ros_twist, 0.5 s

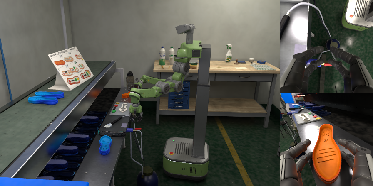R 606 -94 31, 36 86 -35, 92 -39 0, 65, tips 18 -45 147, 18 36 146, -18 44 147, -18 -44 147. L 386 599 51, 7 -30 -95, -98 -18 -1, 13, tips 18 15 146, 18 -14 147, -18 -14 146, -18 14 146. Base. Camera -48 2258 869, 22 -92 -33, -97 -23 -1

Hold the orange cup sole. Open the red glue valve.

right_twist: {linear: {x: 0.000, y: 0.000, z: 0.000}, angular: {x: 0.00, y: 0.00, z: 0.00}}
right_gripper: {position: 0.065}
right_thumb: {thumb_x: 0.000, thumb_y: 0.000, thumb_z: 0.000}
right_index: {index_x: 0.000, index_y: 0.000, index_z: 0.000}
right_middle: {middle_x: 0.000, middle_y: 0.000, middle_z: 0.000}
right_ring: {ring_x: 0.000, ring_y: 0.000, ring_z: 0.000}
left_twist: {linear: {x: 0.187, y: -0.059, z: 0.042}, angular: {x: 0.39, y: -0.01, z: -0.54}}
left_gripper: {position: 0.044}
left_thumb: {thumb_x: 0.000, thumb_y: 0.007, thumb_z: 0.002}
left_index: {index_x: 0.000, index_y: -0.004, index_z: 0.000}
left_middle: {middle_x: 0.000, middle_y: -0.005, middle_z: 0.001}
left_ring: {ring_x: 0.000, ring_y: 0.007, ring_z: 0.000}
cmd_vel: {linear: {x: 0.000, y: 0.000}, angular: {z: 0.000}}
